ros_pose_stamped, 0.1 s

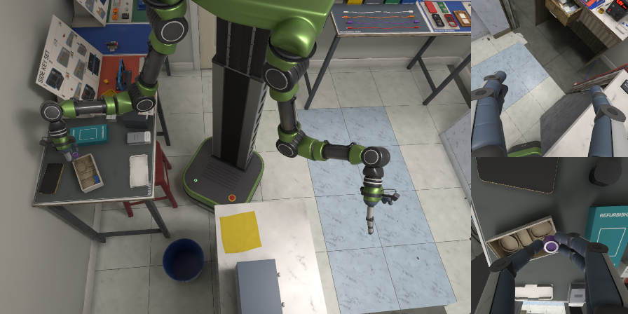R 522 -491 92, 1 -1 -100, -77 -64 0, 19, tips 0 -18 145, 12 16 145, -12 20 147. L 252 738 247, 20 61 -77, 97 -23 7, 126, tips 0 75 145, 12 -74 147, -12 -74 147. Base. Camera 818 345 1332, -44 -15 -89, -44 90 6
right_pose: {position: {x: 0.5222, y: -0.4915, z: 0.0918}, orientation: {x: 0.904, y: -0.427, z: 0.005, w: 0.004}}
right_gripper: {position: 0.0190}
right_thumb: {thumb_x: 0.0000, thumb_y: -0.0180, thumb_z: 0.1448}
right_index: {index_x: 0.0115, index_y: 0.0159, index_z: 0.1455}
right_middle: {middle_x: -0.0115, middle_y: 0.0204, middle_z: 0.1468}
left_pose: {position: {x: 0.2522, y: 0.7384, z: 0.2470}, orientation: {x: -0.729, y: -0.594, z: -0.287, w: 0.185}}
left_gripper: {position: 0.1261}
left_thumb: {thumb_x: 0.0000, thumb_y: 0.0752, thumb_z: 0.1454}
left_index: {index_x: 0.0115, index_y: -0.0741, index_z: 0.1465}
left_middle: {middle_x: -0.0115, middle_y: -0.0741, middle_z: 0.1465}
base: {forward: 0.0000, left: 0.0000, turn_left: 0.000}

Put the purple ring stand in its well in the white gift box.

right_pose: {position: {x: 0.5200, y: -0.4504, z: 0.0812}, orientation: {x: 0.956, y: -0.293, z: 0.001, w: -0.001}}
right_gripper: {position: 0.0044}
right_thumb: {thumb_x: 0.0000, thumb_y: -0.0112, thumb_z: 0.1428}
right_index: {index_x: 0.0115, index_y: 0.0135, index_z: 0.1446}
right_middle: {middle_x: -0.0115, middle_y: 0.0114, middle_z: 0.1443}
left_pose: {position: {x: 0.2522, y: 0.7382, z: 0.2471}, orientation: {x: -0.729, y: -0.593, z: -0.287, w: 0.185}}
base: {forward: -0.0001, left: 0.0000, turn_left: 0.000}
